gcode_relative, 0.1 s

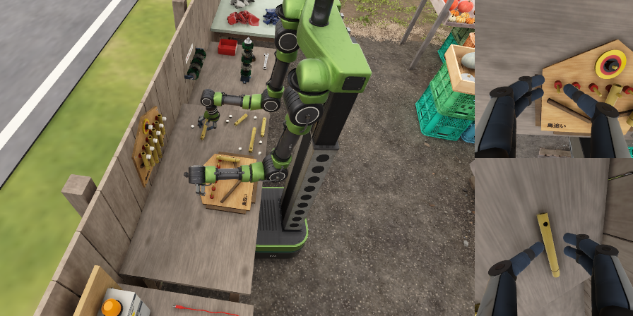R 476 -269 875, 40 -8 -91, 88 -22 41, 30, tips 0 -24 145, 12 23 146, -12 22 146. L 459 193 912, 0 0 -100, -16 -99 0, 29, tips 0 24 145, 12 -23 147, -12 -23 146. Base. Camera 346 1009 2225, -4 -61 -79, -100 1 4

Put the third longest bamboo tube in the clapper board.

T1 G91 G1 X0.5 Y-0.6 Z-4.0 A0.4 B1.3 C0.5 S29.8
T2 G91 G1 X0.0 Y0.0 Z0.0 A0.0 B0.0 C0.0 S29.9
